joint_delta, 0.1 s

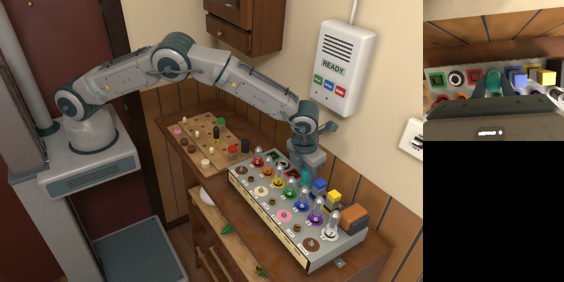R joints 48 59 9 62 1 51 -46, 584 -463 108, 21 0 -98, 2 -100 0, 31. Torso joints 582. Base. Camera 39 -954 776, 34 72 -61, 88 -46 -5

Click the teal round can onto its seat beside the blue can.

R498526499488499489499469 B500500500
